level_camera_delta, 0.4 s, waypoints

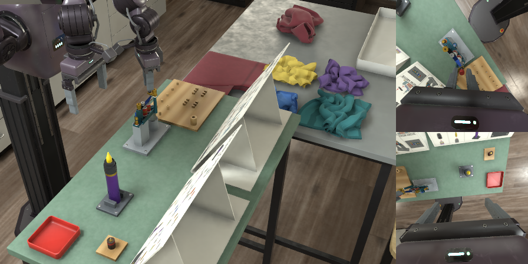R -269 719 1018, 0 100 0, -44 0 -90, 110. L -148 855 1275, -1 100 1, -36 -1 93, 20. Base. Camera 1047, 0 63 77, 100 0 0

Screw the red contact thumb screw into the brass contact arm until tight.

R500500500500500500500 L500499500500398499489 B500500500
